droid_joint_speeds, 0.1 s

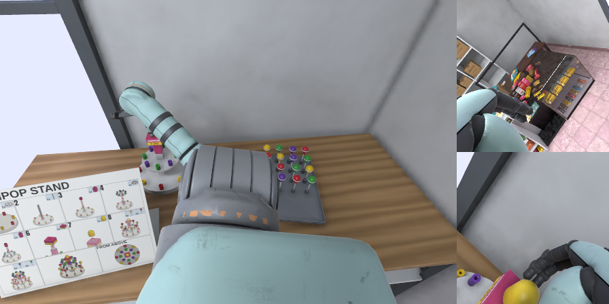R joints 7 39 39 93 40 -115 81, 316 -680 234, 2 -1 -100, 16 -99 1, 36, tips 13 15 104, 20 64 105, 6 64 106. L joints 105 90 -62 108 131 -108 80, 416 292 606, 0 0 -100, -100 0 0, 81, tips 13 10 103, 18 -89 104, 3 -90 105. Torso joints 431. Base. Head -85 44. Camera 1 -83 718, 6 -72 -69, -100 -9 0

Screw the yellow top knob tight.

[0.00, 0.00, 0.00, 0.00, 0.00, 0.00, 0.00, 0.67, 0.000, 0.000, 0.000, 0.008, -0.009, 0.000, 0.000, -0.012, 0.000, 0.00, 0.00, 0.00, 0.00, 0.00, 0.00, 0.00, 0.00, 0.000, 0.000, 0.000, 0.000, 0.000, 0.000, 0.000, 0.000, 0.000, 0.000, 0.000, 0.000, 0.00, 0.00, 0.00]
